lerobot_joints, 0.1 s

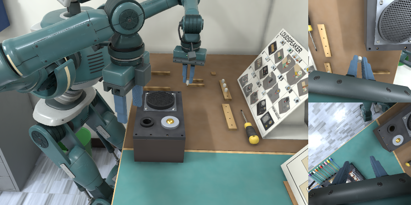R joints 143 61 -114 104 -60 106 45, 382 -312 309, -1 1 -100, 5 100 1, 56. L joints 115 36 -106 112 -72 82 -13, 400 119 160, 1 0 -100, -100 -9 -1, 13. Torso joints 321. Base. Camera 610 -732 656, -31 76 -57, 93 38 0
{"right_j1.pos": 142.8, "right_j2.pos": 60.6, "right_j3.pos": -114.4, "right_j4.pos": 103.5, "right_j5.pos": -60.1, "right_j6.pos": 106.2, "right_j7.pos": 44.7, "right_grip.pos": 51, "left_j1.pos": 115.3, "left_j2.pos": 36.5, "left_j3.pos": -105.8, "left_j4.pos": 112.5, "left_j5.pos": -71.6, "left_j6.pos": 82.1, "left_j7.pos": -12.6, "left_grip.pos": 11, "t1.pos": 321.2, "forward.pos": 0.0, "left.pos": 0.0, "turn_left.pos": 0.0}

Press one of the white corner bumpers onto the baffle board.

{"right_j1.pos": 142.9, "right_j2.pos": 60.5, "right_j3.pos": -114.4, "right_j4.pos": 103.4, "right_j5.pos": -60.0, "right_j6.pos": 106.2, "right_j7.pos": 44.7, "right_grip.pos": 51, "left_j1.pos": 116.3, "left_j2.pos": 32.9, "left_j3.pos": -104.2, "left_j4.pos": 114.6, "left_j5.pos": -69.7, "left_j6.pos": 81.4, "left_j7.pos": -7.1, "left_grip.pos": 0, "t1.pos": 320.5, "forward.pos": 0.1, "left.pos": -0.1, "turn_left.pos": 0.0}
